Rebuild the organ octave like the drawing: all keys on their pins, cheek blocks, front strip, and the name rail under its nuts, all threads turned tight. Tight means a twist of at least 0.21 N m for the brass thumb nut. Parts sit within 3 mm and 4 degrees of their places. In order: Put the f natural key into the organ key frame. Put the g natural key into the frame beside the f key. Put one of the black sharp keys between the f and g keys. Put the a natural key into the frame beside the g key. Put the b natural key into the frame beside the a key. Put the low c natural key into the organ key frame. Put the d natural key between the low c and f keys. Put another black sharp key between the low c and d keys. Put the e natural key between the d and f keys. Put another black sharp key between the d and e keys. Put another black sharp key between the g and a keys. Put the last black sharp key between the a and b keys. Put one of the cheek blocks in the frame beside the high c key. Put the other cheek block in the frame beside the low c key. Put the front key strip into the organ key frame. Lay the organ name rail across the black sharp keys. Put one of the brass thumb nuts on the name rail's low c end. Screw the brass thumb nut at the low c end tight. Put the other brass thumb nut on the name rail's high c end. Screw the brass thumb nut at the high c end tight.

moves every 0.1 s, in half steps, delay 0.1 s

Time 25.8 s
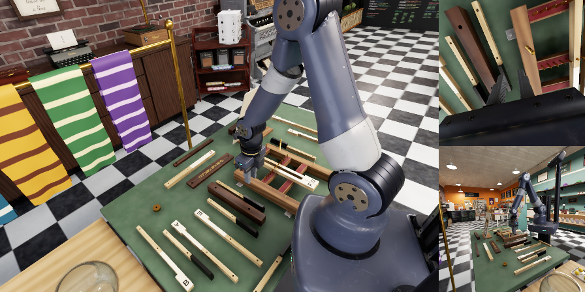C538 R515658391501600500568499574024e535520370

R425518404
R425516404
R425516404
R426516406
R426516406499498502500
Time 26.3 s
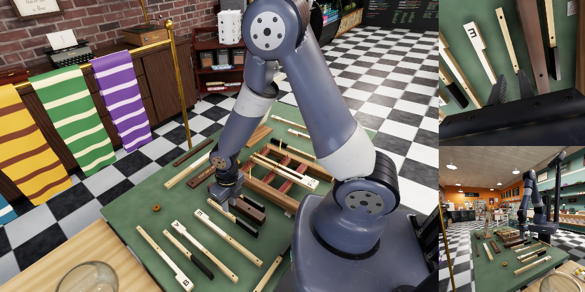C538 R495662365502600500567499574024e520523355

R425516404
R425518404
R429516410
R440512423
R453510440
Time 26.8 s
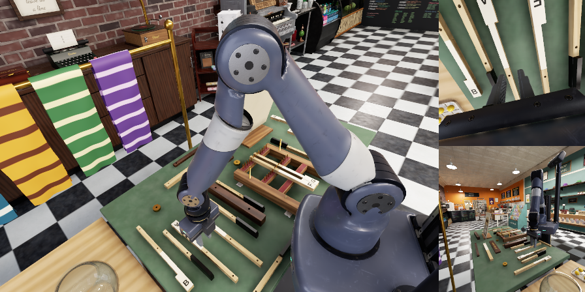C538 R476666341501600501567499574024e508530339

R469508457
R481504476
R492500489
hold
R502500501
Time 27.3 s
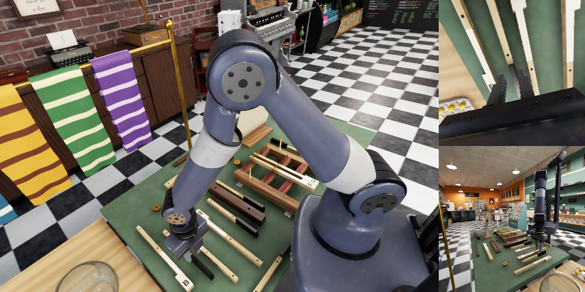C538 R471668334501600500567499574024e506532334

hold
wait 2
R503498504
hold
hold
R502502501
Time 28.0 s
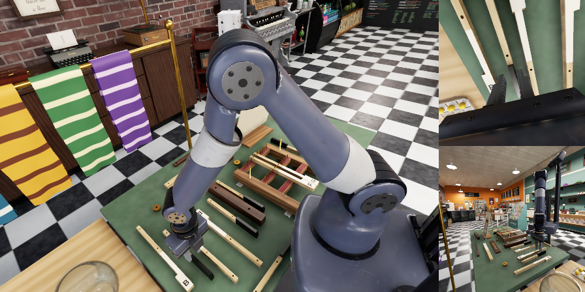C538 R471668335501600500567499574024e506532335

R502516501
R503528504
R501532503
R502528501500500500476
R503516499
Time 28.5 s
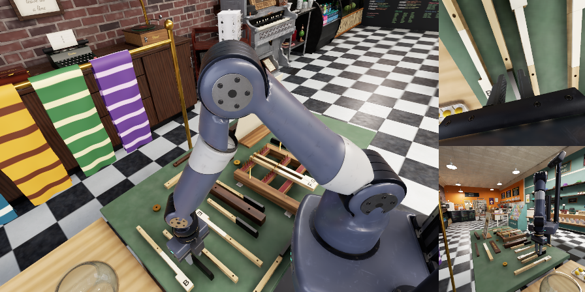C538 R471675335501600500567499574020e501537335

hold
hold
R502496501
R502484501
R503464502
